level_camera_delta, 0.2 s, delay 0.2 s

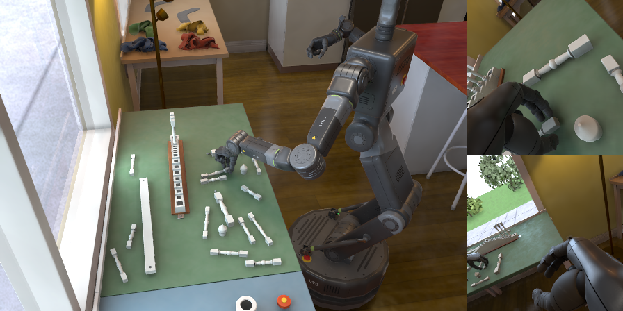R 398 816 1927, -30 50 -81, -94 0 35, 24, tips 15 27 124, 24 66 125, 6 66 125, -10 40 66, -22 39 59. L -24 1072 1369, -7 100 -3, 40 0 -92, 26, tips 15 -26 125, 24 -68 125, 6 -68 125, -10 -40 66, -22 -39 60. Base. Camera 1893, 0 59 80, 100 0 0

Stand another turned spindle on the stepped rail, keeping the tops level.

R500500500500500500501t501499500i500500500m500500500r500500500l500500499 L499504500500500500493t500494500i500504500m500505500r500500500l501501500 B500500500
